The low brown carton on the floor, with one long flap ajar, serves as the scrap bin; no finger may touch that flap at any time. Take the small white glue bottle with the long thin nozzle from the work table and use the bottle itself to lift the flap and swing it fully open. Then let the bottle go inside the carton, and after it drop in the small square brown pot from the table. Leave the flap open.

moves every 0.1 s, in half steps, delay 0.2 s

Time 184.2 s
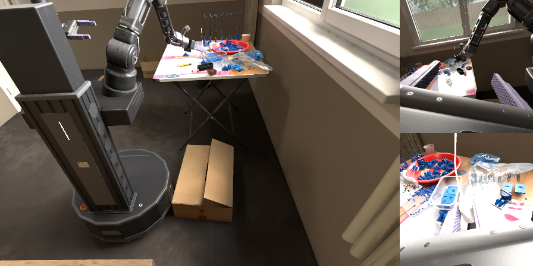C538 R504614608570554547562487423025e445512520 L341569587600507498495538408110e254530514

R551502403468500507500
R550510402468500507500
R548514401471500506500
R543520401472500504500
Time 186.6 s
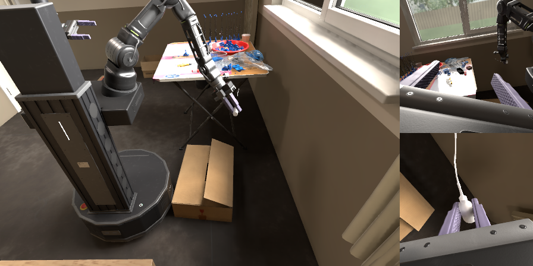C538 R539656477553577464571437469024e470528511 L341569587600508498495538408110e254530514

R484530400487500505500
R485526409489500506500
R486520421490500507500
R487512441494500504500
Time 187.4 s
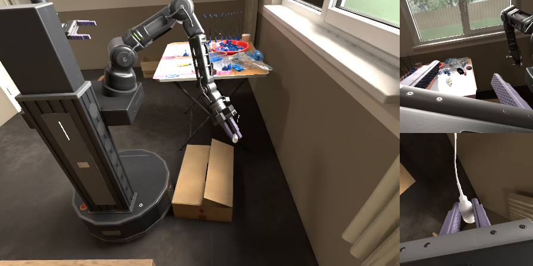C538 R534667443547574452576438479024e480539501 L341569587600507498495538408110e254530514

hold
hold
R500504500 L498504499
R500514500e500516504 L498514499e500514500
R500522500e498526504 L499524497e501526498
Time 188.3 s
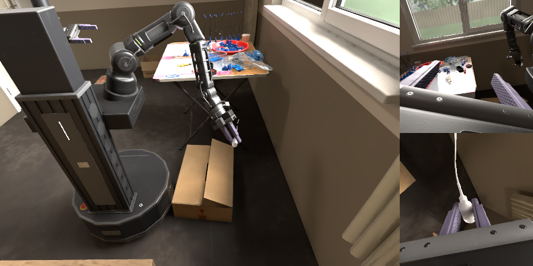C538 R534675443547574452576438479024e480547502 L341577587600508498495538408110e254538514

R500544500e502544501 L498546499e499542502
R500538500e500540500 L499540497e500540500
R500538500e500538500 L499538497e500540500
R500540500e500540500 L498540499e500540500
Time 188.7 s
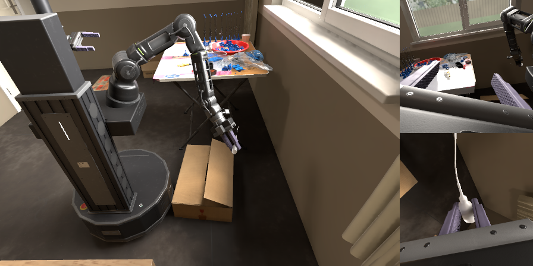C538 R534685443547574452576438479024e480557502 L341587587600507498495538408110e254547514

R498538499e500538500 L498536499e500540500
R498538499e500538500 L498538499e500540500
R500536500e500538500 L498538499e500538500
R500536500e500536500 L501536498e500538500
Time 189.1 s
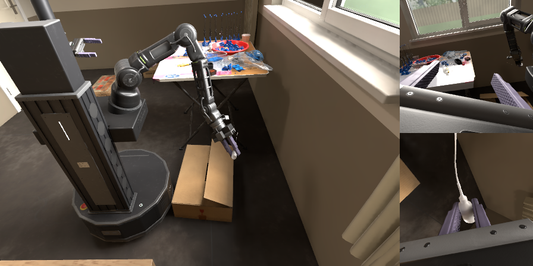C538 R534694443547574452576438479024e480566502 L341596587600507498495538408110e254556514

R500534500e498536499 L501534498e501536498
R500538500e500538500 L498538499e502538501
R498540499e500540500 L498540499e500540500
R498540499e500540500 L498540499e500542500
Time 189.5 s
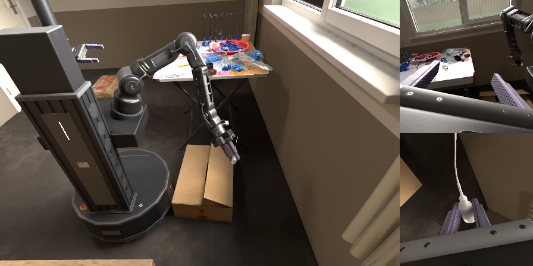C538 R534703443547574452576438479024e480575502 L341605587600508498495538408110e254565514

R499538497e500540500 L498538499e500540500
R501536498e500538500 L500536500e500538500
R500536500e499536502 L501536498e500538500
R500536500e499538502 L499536497e501538498
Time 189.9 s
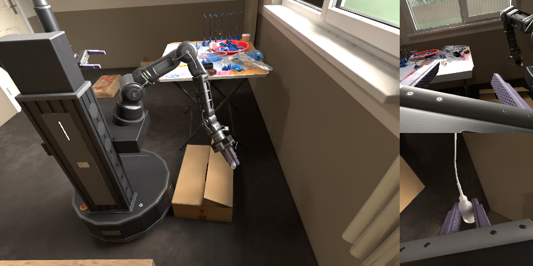C538 R534712443547574452576438479024e480584502 L341613587600507498495538408110e254574514

R500540500e500540500 L498540499e500540500
R500540500e500540500 L498540499e500540500
R498536499e498536499 L498536499e500538500
R498530499e496530500 L498530499e503534499
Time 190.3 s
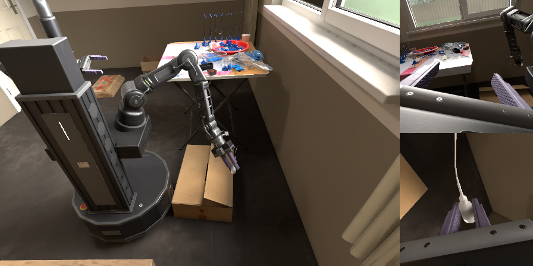C538 R534721443547574452576438479024e480593502 L341622587600507498495538408110e254583514

R500520500e494522499 L500522500e503528497
R500510500e496512500 L501510498e501516498
hold
hold
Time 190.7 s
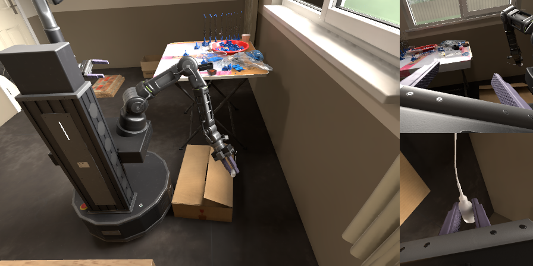C538 R534725443547574452576438479024e480597502 L341627587600507498495538408110e254588514

L498502499
hold
hold
R490514489
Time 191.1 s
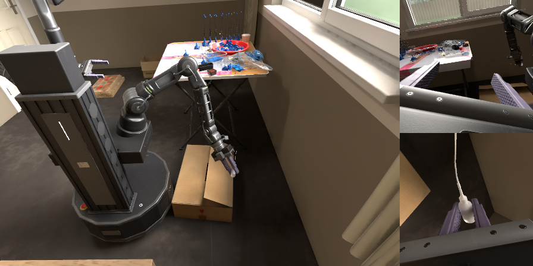C538 R534725443547574452576438479024e480598502 L341627587600507498495538408110e254589514

R478530477
R466546464
R456556451
R451560440499500497500
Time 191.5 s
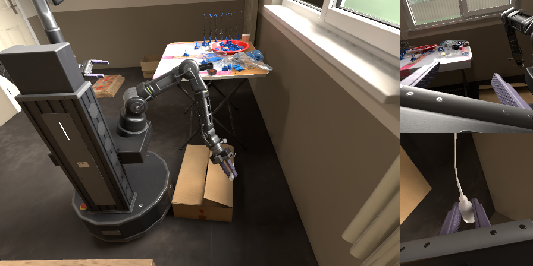C538 R529732438547574452576438479024e483602497 L341627587600507498495538408110e254589514

R448562432
R446560427
R447558425
R446558427
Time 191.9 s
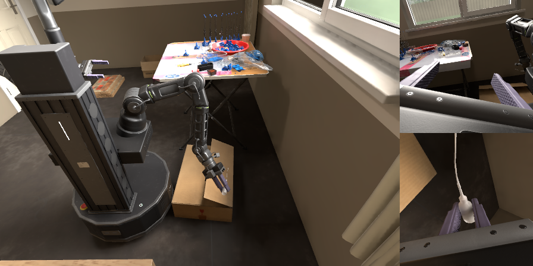C538 R518746423548573451575437480024e488616485 L341627587600507498495538408110e254589514

R446558427
R446558427
R448558427498500499500
R446560431e481584450
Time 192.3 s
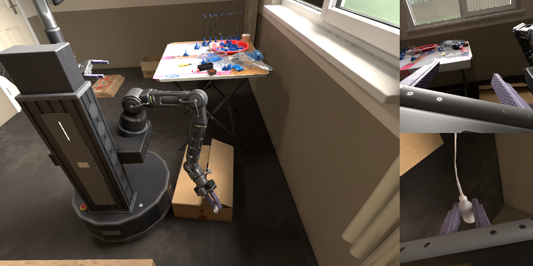C538 R506759407548573452575437480024e488632471 L341627587600507498495538408110e254589514

R444564435499500497500
R445572448496500498500
R448574465495500497500
R462562496495500497500
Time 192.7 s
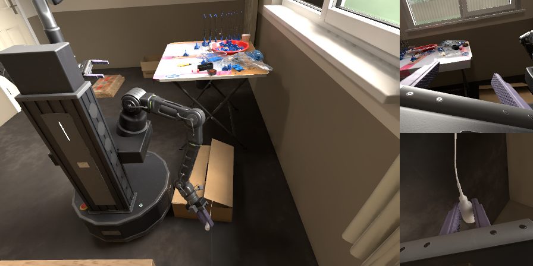C538 R494774393549572450574436481024e483651460 L341627587600507498495538408110e254589514

R478546525495500497500
R493524543
R503508550
R508500554
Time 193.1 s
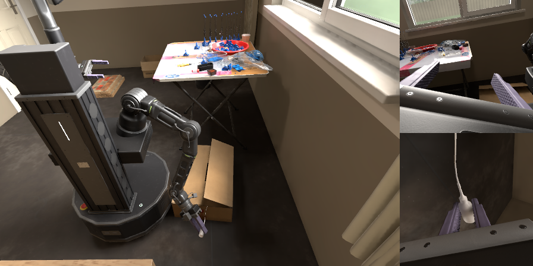C538 R488785396550569448573434483024e479663461 L341627587600507498495538408110e254589514

R510498555
R509498553
R510494551
R513476534497500501500
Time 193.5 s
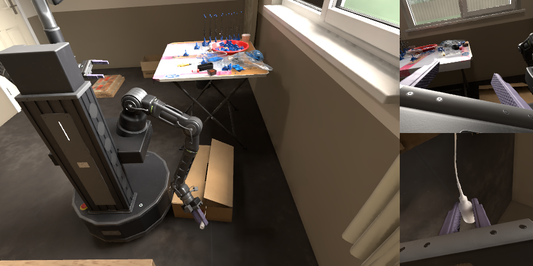C538 R490785408550569448573434483024e481661468 L341627587600507498495538408110e254589514

R515458516
R516450503497502501500
R517448497
R521448497497502501500
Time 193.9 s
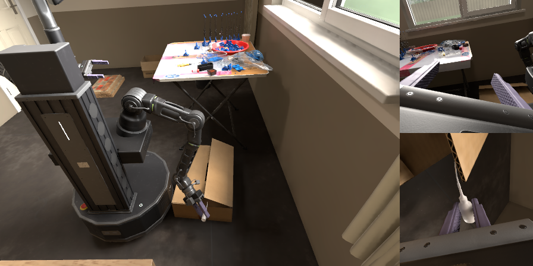C538 R493777413549568446574434484024e485653472 L341627587600507498495538408110e254589514

R527446495496502500500
R536444493496502500500
R548444491495504502500
R554448492493504501500
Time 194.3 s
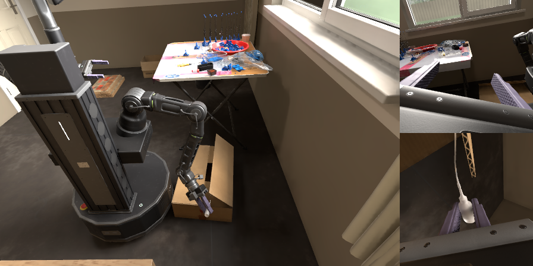C538 R498766412548567444574434485024e488645474 L341627587600507498495538408110e254589514

R560454490493504501500
R564460490495504502500
R569468490495504502500
R573478490493504501500
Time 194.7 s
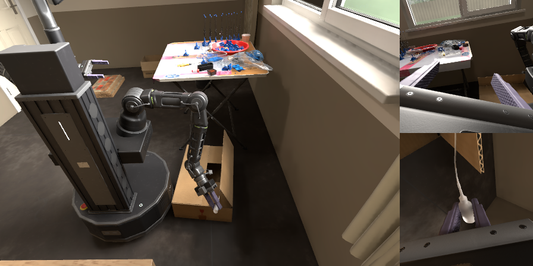C538 R512754410546565439575435486024e489631479 L341627587600507498495538408110e254589514

R574486488493504501500
R571496489493504501500
R571504489493502501500
R570514491492504503500
